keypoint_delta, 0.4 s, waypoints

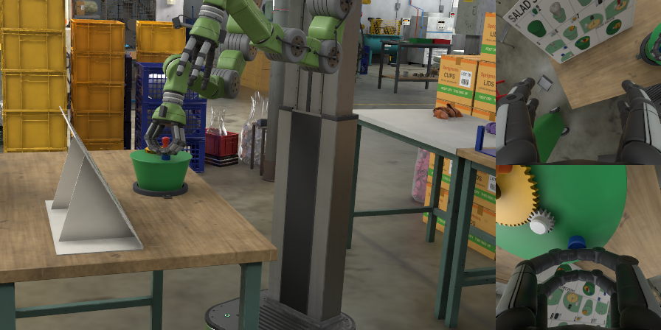R -222 450 1953, -13 94 -32, 92 -1 -40, 0, tips 18 -6 128, 18 4 128, -18 5 130, -18 -5 131. L -126 200 1728, -23 94 -25, 11 28 95, 126, tips 18 74 147, 18 -74 147, -18 -74 147, -18 74 147. Base. Camera 572, 1 23 97, 100 -5 0

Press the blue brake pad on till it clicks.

R500506500499499501499499501t500510495i500483491m500482488r500519487 L498501499501499500501500500 B500500500
